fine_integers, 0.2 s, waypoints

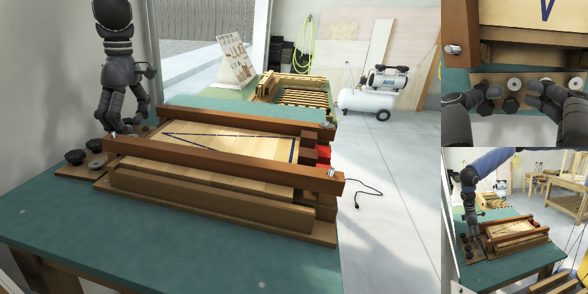R 938 -59 49, -1 2 -100, -27 96 2, 36, tips 0 -30 159, 15 28 160, -15 28 160. Base. Camera 416 316 310, 49 -74 -46, -83 -55 1
93779,-5856,4889,4227,-31103,-310,3633,0,-3050,15874,1517,2818,15992,-1517,2847,15979,0,0,0

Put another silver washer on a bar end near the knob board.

93779,-5856,4089,4251,-31105,-302,3562,0,-3042,15877,1517,2829,15984,-1517,2857,15970,-4,-2,4
